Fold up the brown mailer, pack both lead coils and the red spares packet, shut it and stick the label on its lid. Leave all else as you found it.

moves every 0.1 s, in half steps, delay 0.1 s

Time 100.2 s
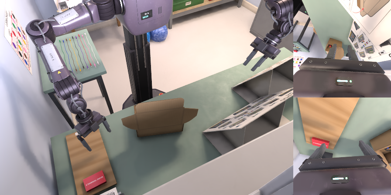C551 R435704348524593472566506575110e387613430 L611667424449581471550501413036e613595514

R487504397491534489500
R486520403493534489500
R488540409493534487500
R489554425491530489500
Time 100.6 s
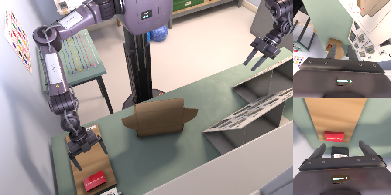C551 R432707325524589461584502554110e399617419 L611667424449581471550501413036e613595514

R495536460494518495500
R499510492
hold
hold
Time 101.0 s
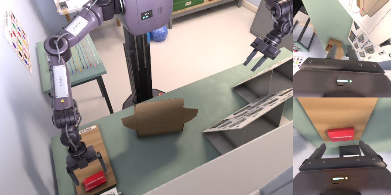C551 R431713317522587455589500545110e404621417 L611667424449581471550501413036e613595514

R500498504
hold
R502508502
R502522500
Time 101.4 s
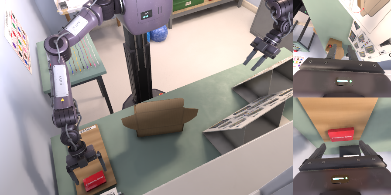C551 R431714317522587455589500545110e404621416 L611667424449581471550501413036e613595514

R500532500
R500534502
R500530502
R500526502
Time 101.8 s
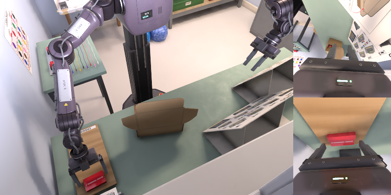C551 R431721316522587456589500545110e408626415 L611667424449581471550501413036e613595514

R500518504
hold
hold
hold
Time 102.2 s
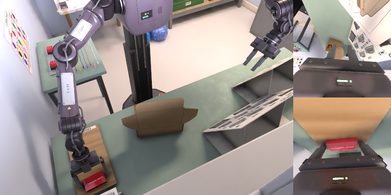C551 R431725316522587455589500545110e409627415 L611667424449581471550501413036e613595514

R500496504500500500475
hold
hold
hold
hold
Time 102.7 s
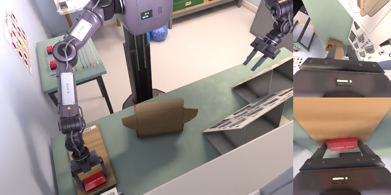C551 R431725316522587456589500545090e409627415 L611667424449581471550501413036e613595514

hold
hold
R500498502500500500496
hold
hold
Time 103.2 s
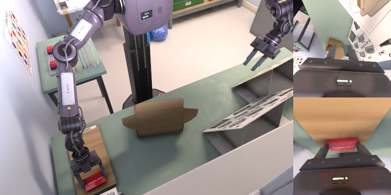C551 R431725316522587456589500545088e410627414 L611667424449581471550501413036e613595514

hold
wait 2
R499454510
R494416521
R478422548e433448534
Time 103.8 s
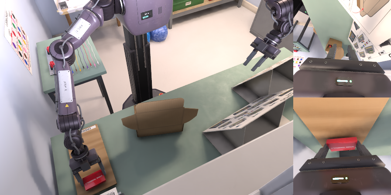C551 R430716317522587456589500545088e403622417 L611667424449581471550501413036e613595514

R467452579
R460476594
R460490596
R468496599500498500500
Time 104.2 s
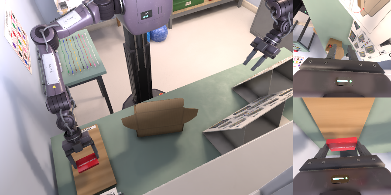C551 R421710339522587455589500545088e385614432 L611667424449581471550501413036e613595514

R483496600
R508494598500498500500
R536490591
R563490577
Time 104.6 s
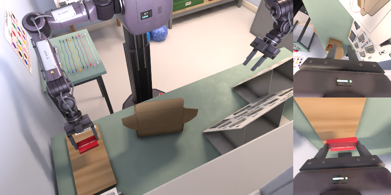C551 R424708360522587455589500546088e376609446 L611667424449581471550501413036e612595514

R581490559
R590490548500498500500
R592490544
R592490544
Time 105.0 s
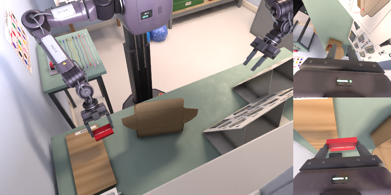C551 R445707370523587456589501546088e377609445 L611667424449581471550501413036e612595514

R592488544500498498500
R594488544
R594488544
R594488544
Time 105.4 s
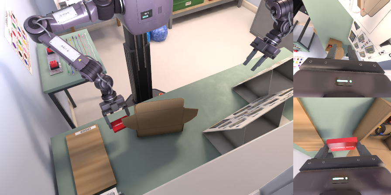C551 R466704380524586456588500547088e382613437 L611667424449581471550501413036e613595514

R594488544e555516435
R594488544500498500500
R592488542
R592490544
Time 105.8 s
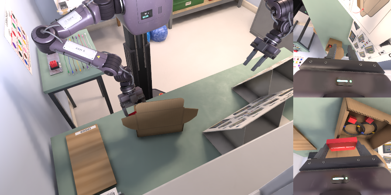C551 R484702388524587456588500548088e395617423 L611667424449581471550501413036e613595514

R592488544
R592490544e607516439
R594490542500498500500e616512448
R594488540e619510458
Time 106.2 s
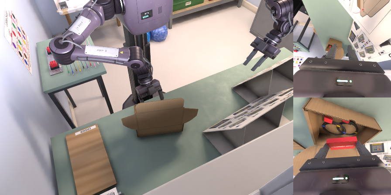C551 R505700397524587456587500548088e417620410 L612667424449581471550501413036e613595514

R594488538
R588490517
R576492493
R543494490
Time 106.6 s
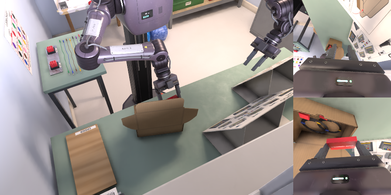C551 R526698400524587456587500548088e440622405 L612667424448581471550501413036e613595514

hold
R496498500
hold
hold
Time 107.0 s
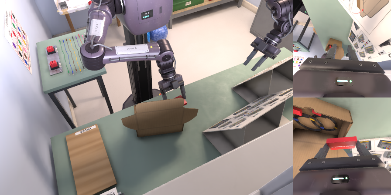C551 R526698400524586456587500549088e441622405 L611667424449581471550501413036e613595514

hold
B500500496
B500500485
B501500469
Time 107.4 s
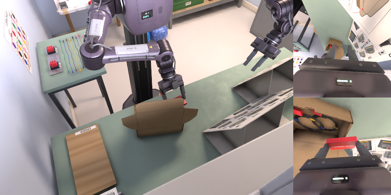C551 R524698399523587456588500547088e439622406 L610667422448581472548501412036e612595512

B501500454
B501500443
B501499436
B501499433
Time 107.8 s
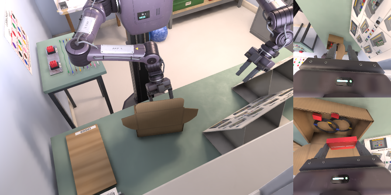C551 R503698394516587452595500532088e420622415 L591667402444581481533501405036e609595490

B501500435
B501500440
B501500450
B501500463
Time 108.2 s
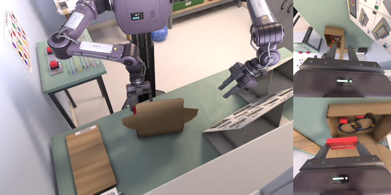C551 R479698392507587450599500514088e402622428 L567667384442581492515501401036e601595467

B501500479
hold
hold
hold
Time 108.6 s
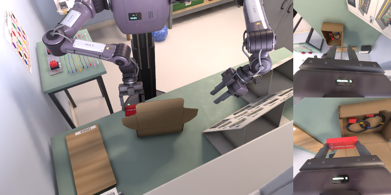C551 R474698392505587450600500510088e398622431 L562667380441581494511501401036e599595462

hold
hold
hold
R538500501
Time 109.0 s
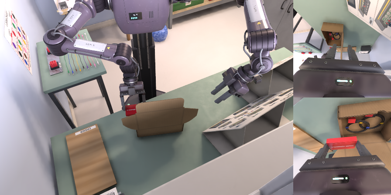C551 R475698392505587450600500510088e398622431 L562667380441581494511501401036e599595462

R580502501500498500500
R601502503
R597508502e594508478
R578530499e577512487
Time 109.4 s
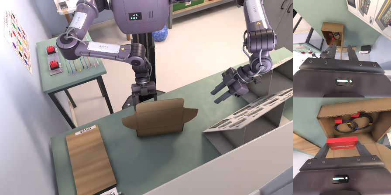C551 R497701391505587450599500511088e418625425 L563667380441581494511501401036e599595462

R556556497500498498500
R528576496
R506584495
R496568498
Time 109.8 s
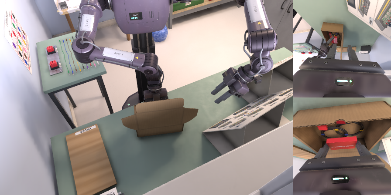C551 R503716390505587451599500511088e426632426 L562667380441581494511501401036e599595463

R496544500e506512503
R496526502
R498514502500500500518
R496508502
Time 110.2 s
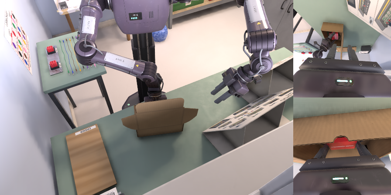C551 R503723390506587450599500511088e427634426 L563667381441581494511501401036e599595463

hold
hold
hold
hold
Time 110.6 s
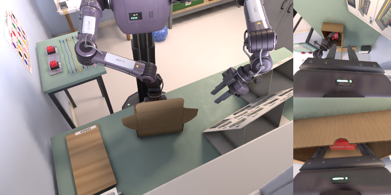C551 R502723390506587451599500511106e427635427 L562667380441581494511501401036e599595462

hold
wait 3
R496498502
hold
hold
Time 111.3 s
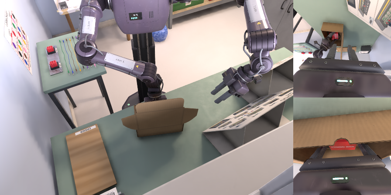C551 R502723390506587451599500511106e427634427 L562667380441581494511501401036e599595462

hold
R497474506 L476528502
R497450508500500500460 L456558500
R497440508500500500460 L450570500
R497444510500496500460 L454562498498498498500
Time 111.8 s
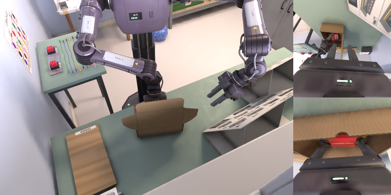C551 R502715391506587451599500512106e425632426 L555678380441581494511501401036e598600460

R493444511498482498500e473466494 L470538501
R489444509498470498500
R478446506498464498460
R468452503498464498460 L498496504
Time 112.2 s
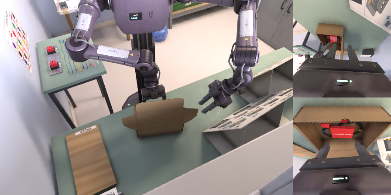C551 R501704393515586451596499528069e415624425 L552683380442581493512500401036e598603460

R460460499498464498500
R454468498500464496500
R449472496500464496500
R449474494498462498500
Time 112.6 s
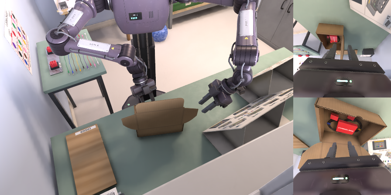C551 R491696392529585457585498553036e395619432 L552683380442581493512500401036e598603460

R449474494498462498500e429478540
R447476495498464498500e439480541
R447476495498464498500e445482541
R449476494498464498500
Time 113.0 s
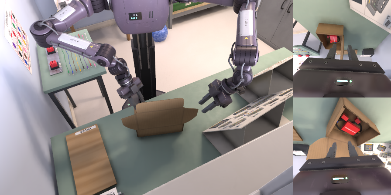C551 R478690390543584467564498577036e380614441 L552683380442581493512500401036e599603460

R449474492498464498500
R449476492498462498500
R449478486498462498500
R452480480500464498500
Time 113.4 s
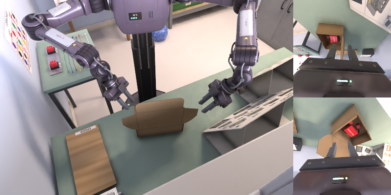C551 R467684388552583479539498592036e373611448 L552683380442581493512500401036e598603460

R461484469500464498500
R470490460498464498500
R478498454498464498500
R484502449498464498500e554482449
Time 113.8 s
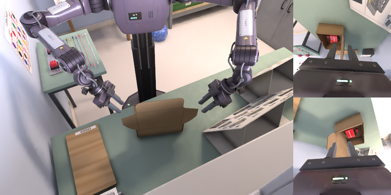C551 R460682379558581494512498599036e377609444 L552683380442581493512500401036e598603460

R487500447498462498500
R490498451498466498500
R496498472498480500500
hold
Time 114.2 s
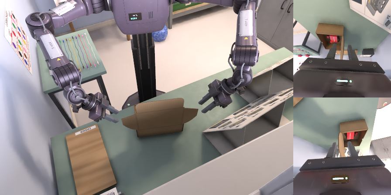C551 R458683368559581507488499599036e390606434 L552683379442581493512500401036e599603460

hold
R496498504
hold
hold
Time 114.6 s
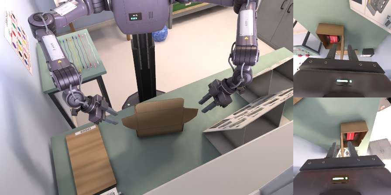C551 R458682369558581507488500599036e389606434 L552683380442581493512500401036e599603460

R502502502 L500502500
R504502502
hold
hold
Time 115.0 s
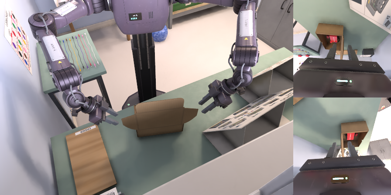C551 R458683368558581507489500599036e390606434 L552683379442581493512500401036e598603460

R498498504
hold
R506510503 L490510501501500494500
R520530504 L476532500502500480500
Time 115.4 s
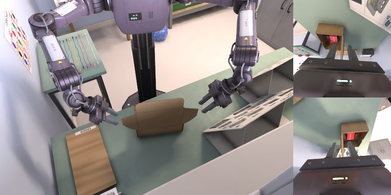C551 R458683368558581507489500599036e390606434 L552683379442581493512500401036e598603459

R530546503500498502500 L464546499504500472500
R532550503 L460548497503498468500
R522538504 L470536499502498476500
R510516505 L486516503501500488500
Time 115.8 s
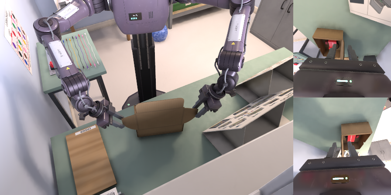C551 R465694369558581508488499599036e395611431 L543694378462592495512500401036e590604452

Le487494489
hold
R500498504498500502464 L500496502498500502464
hold
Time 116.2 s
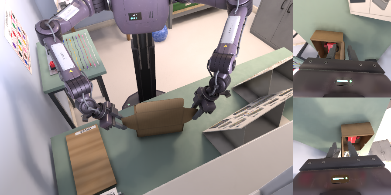C551 R465694369557582507488500599036e395611431 L543694379463593495512500401036e590603451

R500498502500500500500 L500500502500500500500
R498498502
L500498504
hold
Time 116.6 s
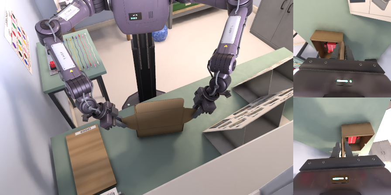C551 R465694369557582507488500599003e395611431 L543694378463593495512500401005e590603451

hold
hold
R501498508500510500500 L499498506500492500500
R499498514500524500500 L497498512500476500500
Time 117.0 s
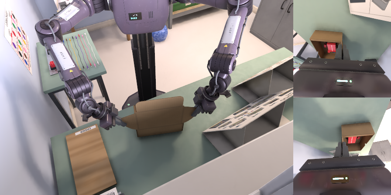C551 R465694369557582504494500600002e393612432 L543694379463593493517500402002e591603452

R500498520500534500500 L496498520500466500500
R502498522500538498500 L494498523500462500500
R502498522500538498500 L494498519500462500500
R504498518500538498500 L491498517500462500500
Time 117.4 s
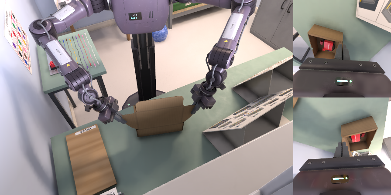C551 R465694374556582487522500598002e383615440 L542694383467593483545499411002e597605458

R506498518500538498500 L491500515500462500500
R508498517500538500500 L491500515500462502500
R510496517500536500500e489502511 L489498517500462500500e505502506
R510498519500536498500e493502509 L487498515502462500500e498498500
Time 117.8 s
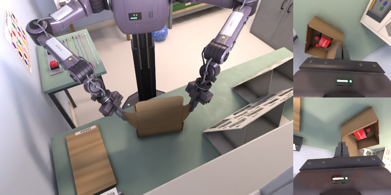C551 R467694377550582471550500587002e377617444 L540694386473593474569499428002e601607462

R510498517500536498500 L487500515502464500500
R512498517500536498500 L485500513500464500500
R513498515500538500500 L485500513500462500500
R515498515500538500500 L485500511502462500500
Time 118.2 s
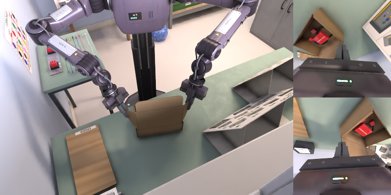C551 R469694380541582460570500571002e377618445 L537694388480593468585500448002e601608462

R515500513500536498500 L485498509502464500500
R515500513500536498500 L485498509500464500500
R515498513498536500500e532502471 L483500508500462500500
R517498511500536500500e541504466 L483500508500462500500e471498470
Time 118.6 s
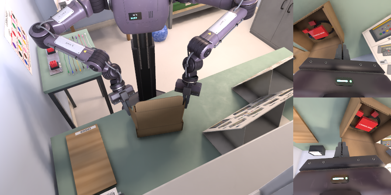C551 R472694383526582448589500545002e382620441 L533694390492593463598500478002e597609458

R517498509498536498500 L483500508498464500500
R517502511494534499500 L482500506496466498500
R515504513490532497500 L483504510490466501500
R515506515486532495500 L483506512486468501500
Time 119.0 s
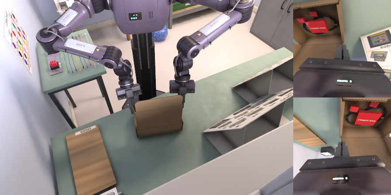C551 R476695384512578439598500519002e392624434 L530695391503590457600500506002e592610453

R514510517480528496500 L485508511480472500500
R512512517475522494500 L487512513476476500500
R508516517471514492500 L489516515472484500500
R506518520467506495500 L493520517468494499500e505538508
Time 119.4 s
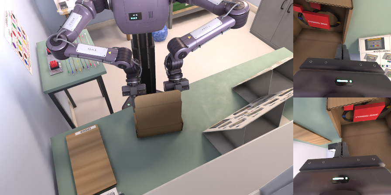C551 R478698387505566425600498504002e398630433 L528697393511582443598501521002e588614450

R502518520468500497500e524444474 L495520516468502497500e518542519
R501518516470494499500e551422461 L497520514470508497500e522528524
R497520512472492500500 L499520514471510494500e517504517
R495518508472490502500 L499520514473510494500e495470492
